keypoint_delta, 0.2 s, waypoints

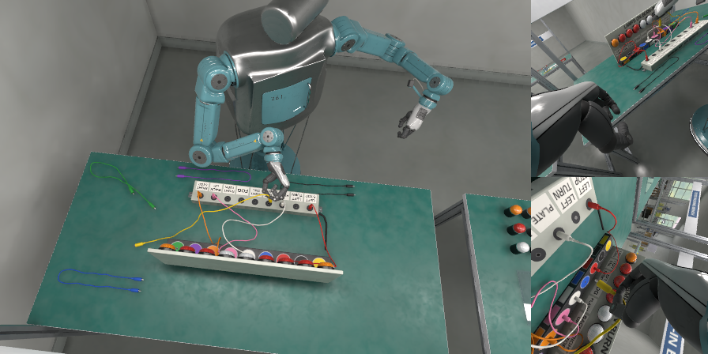R 46 1096 411, -51 50 -70, 83 6 -56, 0, tips 18 39 107, 19 52 108, 7 46 63. L 573 1105 716, -25 97 7, 27 0 96, 10, tips 17 -29 106, 17 -65 108, 6 -43 74. Base. Camera 1293, 3 91 41, 100 -3 0

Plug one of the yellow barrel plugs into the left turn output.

R499500500499500499499500499t501513492i503488493m500500500 L499499499501501506498501497t500501500i500500500m500500500 B508544533
